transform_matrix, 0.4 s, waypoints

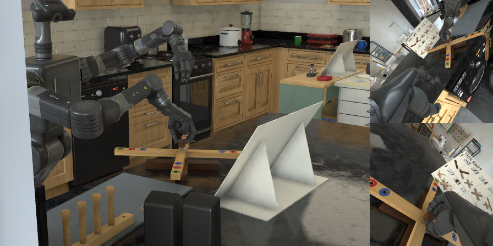R 530 -15 103, 4 -3 -100, 98 17 3, 20, tips 14 29 124, 24 63 124, 6 66 124, -10 43 56, -22 42 51. L 405 403 251, 0 -1 -100, -71 71 -1, 49, tips 15 -15 124, 24 -79 125, 7 -79 126, -10 -40 66, -21 -39 59. Camera 1015 -1695 625, -26 93 -25, 96 27 1
right matrix: -0.170 0.985 0.037 0.530 0.985 0.171 -0.031 -0.015 -0.037 0.031 -0.999 0.103; gripper: 0.020; thumb: 0.014 0.029 0.124; index: 0.024 0.063 0.124; middle: 0.006 0.066 0.124; ring: -0.010 0.043 0.056; little: -0.022 0.042 0.051
left matrix: -0.707 -0.708 0.003 0.405 -0.708 0.706 -0.007 0.403 0.002 -0.007 -1.000 0.251; gripper: 0.049; thumb: 0.015 -0.015 0.124; index: 0.024 -0.079 0.125; middle: 0.007 -0.079 0.126; ring: -0.010 -0.040 0.066; little: -0.021 -0.039 0.059

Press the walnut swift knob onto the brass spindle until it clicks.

right matrix: -0.170 0.985 0.032 0.530 0.985 0.172 -0.035 -0.015 -0.040 0.026 -0.999 0.102; gripper: 0.005; thumb: 0.017 0.056 0.114; index: 0.022 0.053 0.121; middle: 0.006 0.054 0.120; ring: -0.011 0.042 0.056; little: -0.021 0.041 0.051
left matrix: -0.706 -0.708 0.001 0.405 -0.708 0.706 -0.008 0.404 0.004 -0.006 -1.000 0.250; gripper: 0.050; thumb: 0.015 -0.014 0.124
